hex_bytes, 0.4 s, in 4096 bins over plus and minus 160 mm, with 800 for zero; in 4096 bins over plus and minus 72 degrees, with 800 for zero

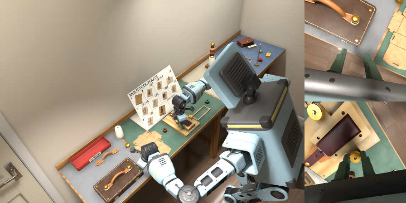R 46 1344 1185, 0 100 0, 32 0 -95, 25. L -192 1282 838, -30 94 19, 55 0 84, 41. Base. Camera 2213, -7 68 73, 99 11 0

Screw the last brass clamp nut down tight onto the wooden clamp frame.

7FC7FE827800800800D26800800800800800800A11800800800
